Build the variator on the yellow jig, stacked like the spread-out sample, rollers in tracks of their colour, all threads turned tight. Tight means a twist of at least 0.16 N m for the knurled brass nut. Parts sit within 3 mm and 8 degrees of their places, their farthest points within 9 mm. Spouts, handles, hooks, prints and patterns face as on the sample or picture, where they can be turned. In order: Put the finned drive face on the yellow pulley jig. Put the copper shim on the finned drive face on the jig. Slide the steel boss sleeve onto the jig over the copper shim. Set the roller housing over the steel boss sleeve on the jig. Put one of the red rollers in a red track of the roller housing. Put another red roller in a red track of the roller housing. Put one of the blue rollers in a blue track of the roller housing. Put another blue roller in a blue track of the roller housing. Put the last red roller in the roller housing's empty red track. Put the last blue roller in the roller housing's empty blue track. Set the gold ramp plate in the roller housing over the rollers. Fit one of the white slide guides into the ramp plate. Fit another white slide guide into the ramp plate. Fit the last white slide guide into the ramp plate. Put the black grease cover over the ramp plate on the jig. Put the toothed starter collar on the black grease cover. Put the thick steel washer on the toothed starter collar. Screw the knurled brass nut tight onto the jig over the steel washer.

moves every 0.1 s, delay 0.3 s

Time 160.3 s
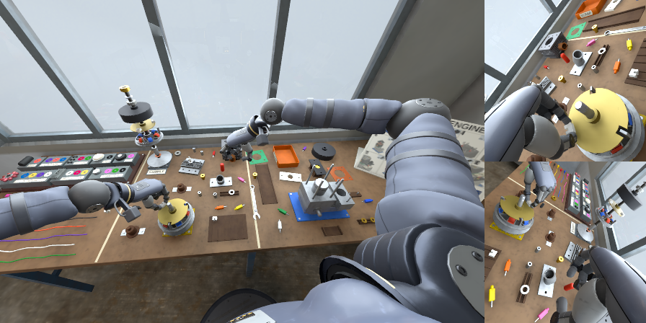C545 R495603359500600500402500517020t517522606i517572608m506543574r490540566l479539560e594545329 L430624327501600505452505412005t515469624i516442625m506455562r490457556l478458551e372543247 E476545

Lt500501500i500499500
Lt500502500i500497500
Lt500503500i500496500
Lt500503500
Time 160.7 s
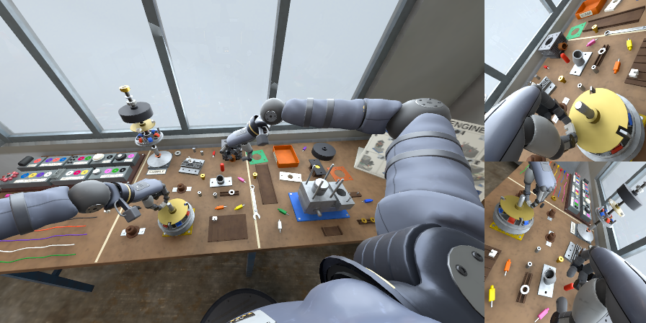C545 R495603359500600500402500517020t517522606i517572608m506543574r490540566l479539560e594545329 L430624327501600505452505412007t515470624i516441626m506455562r490457556l478458551e372543247 E476545

Lt500501500i499496500m500501503r500501502l500501502
Lt500499500m500501504r500501504l500501503
Lm500502506r500503505l501502506
Lm500500507r500501506l500501504
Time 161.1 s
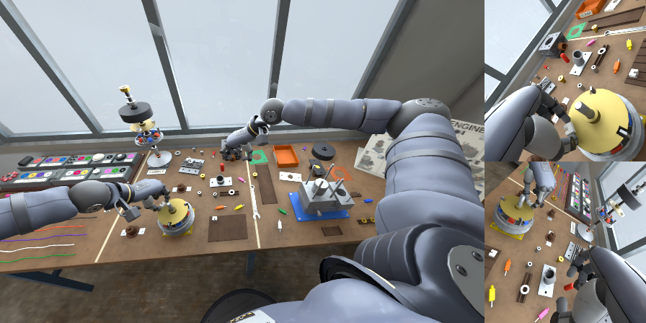C545 R495603359500600500402500517020t517522606i517572608m506543574r490540566l479539560e594545329 L430625327502600505452505412012t515473624i516437626m506456563r490458557l478458551e372543247 E476545

L500498499m500500505l500500503
L500495499m500499504r500499503l500500502
L500493500r500500502
L500492500m500500502r500500502
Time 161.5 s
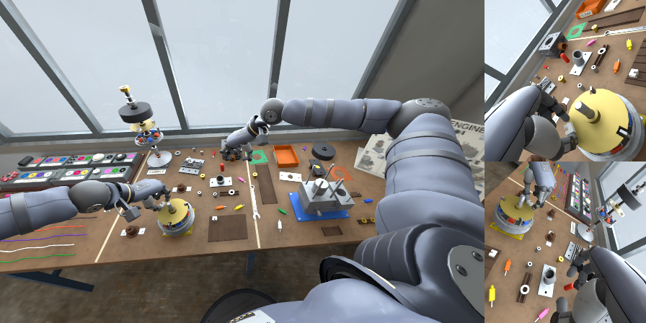C545 R495603359500600500402500517020t517522606i517572608m506543574r490540566l479539560e594545329 L430624327502600505452505412011t515472624i515434626m506457571r490460563l478460557e372543247 E476545

L500494500l501500501
L500497500m500500501r500500501
L500499500l500501501
Ll500501501
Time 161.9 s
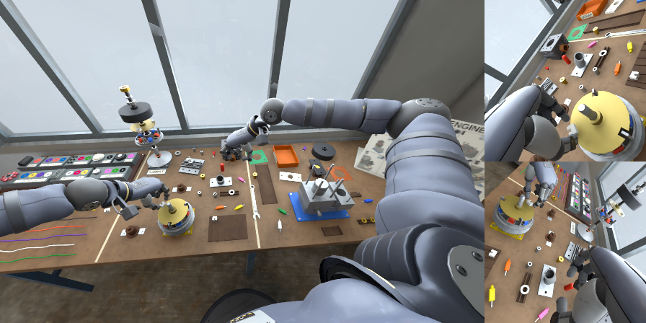C545 R495603359500600500402500517020t517522606i517572608m506543574r490540566l479539560e594545329 L430621327502600505452505412011t515472624i515434626m507457573r490459566l478460558e372541246 E476545

hold
Lt500495500i501506500
hold
Lt500495500i501506500
Lt499496500i500506500
Lt499496500i500506500
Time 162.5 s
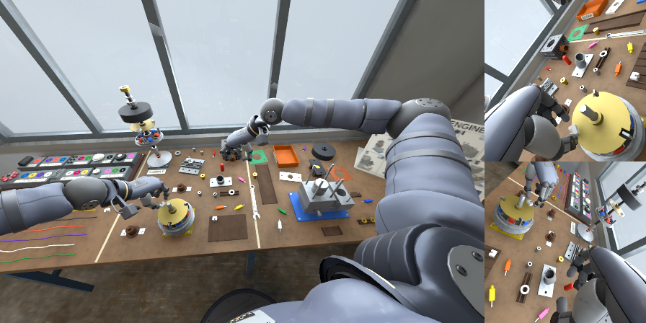C545 R495603359500600500402500517020t517522606i517572608m506543574r490540566l479539560e594545329 L430621327501600505452505412008t515470624i516437626m507457574r490460566l479461560e372541246 E476545

Lt500496500i501507500
Lt501495500i501506499
Lt500495500
L500501500500499500500t500495500
